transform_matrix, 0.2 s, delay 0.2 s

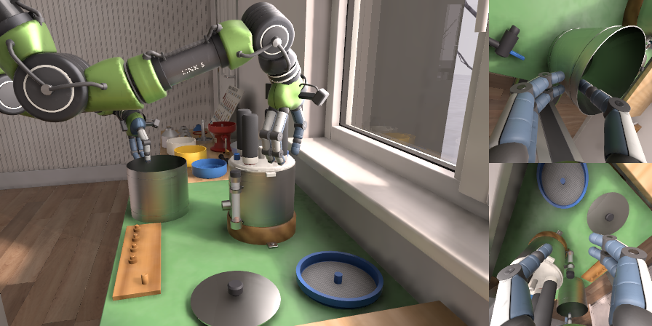R 663 -190 262, 0 0 -100, -75 -66 0, 55, tips 0 -37 146, 12 36 147, -12 35 147. L 353 251 139, 22 -44 -87, 38 -78 49, 18, tips 0 18 146, 12 -17 147, -12 -16 147. Base. Camera 450 -850 452, 18 94 -29, 98 -19 -1
right matrix: 0.657 -0.754 0.000 0.663 -0.754 -0.657 0.001 -0.190 -0.001 -0.001 -1.000 0.262; gripper: 0.055; thumb: 0.000 -0.037 0.146; index: 0.012 0.036 0.147; middle: -0.012 0.035 0.147
left matrix: 0.898 0.383 0.218 0.353 0.441 -0.783 -0.439 0.251 0.002 0.490 -0.872 0.139; gripper: 0.018; thumb: 0.000 0.018 0.146; index: 0.012 -0.017 0.147; middle: -0.012 -0.016 0.147
base: 0.000 0.000 0.000

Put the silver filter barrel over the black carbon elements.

right matrix: 0.657 -0.754 0.000 0.663 -0.754 -0.657 0.002 -0.190 -0.001 -0.001 -1.000 0.262; index: 0.012 0.035 0.147
left matrix: 0.898 0.384 0.217 0.353 0.441 -0.783 -0.439 0.251 0.001 0.489 -0.872 0.116; gripper: 0.002; thumb: 0.000 0.010 0.146; index: 0.012 -0.009 0.147; middle: -0.012 -0.006 0.147
